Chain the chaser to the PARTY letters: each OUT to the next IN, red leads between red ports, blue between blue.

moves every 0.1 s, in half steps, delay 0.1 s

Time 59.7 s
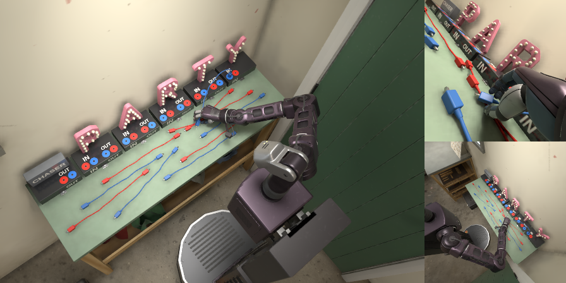C565 R527854436455588512416453528021t512522605i520556605m505556605r492534555l482533550e622790419

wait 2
Rt500507500i500496500m500495500
hold
Rt500507500i500496500m500495500
Rt500506500i500496500m500495500
Rt500501500i500495500m500495500
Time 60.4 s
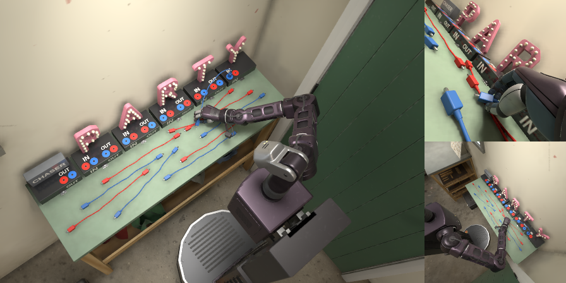C565 R527854436455588512416453528011t512529605i520552605m505551606r492534555l482533550e621790419

Rt501505498i500499499m500498499
Rt501513495i499496498m500496497r500500499l500500499
Rt502520492i498494497m499494496r500500497l501500498
Rt502520492i498491497m499491496
Rl501500498
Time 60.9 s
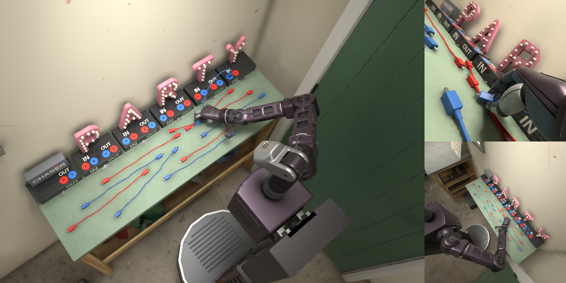C565 R527854436455588512416453528007t512531604i520552605m505550605r492534553l482533549e621790419

Rr500500498l500500498
Rm500492496r500500498l500500498
Rr500500498l500500498
hold
R502488501503498499500r500500498l500500498
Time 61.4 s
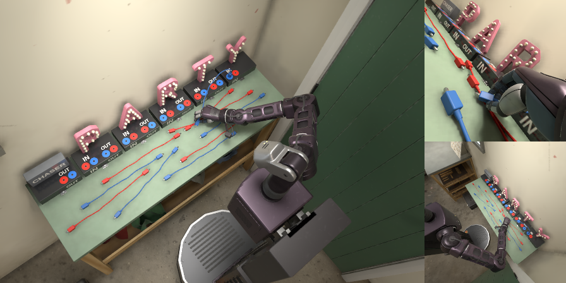C565 R527854436455588512416453528007t513531604i520552605m506549605r492533550l482533546e621790419

R506472502505494497500
R516458509510488495500
R528454518516478490500r500501499l500501499
R536458525520470490500
R539466528525466489500
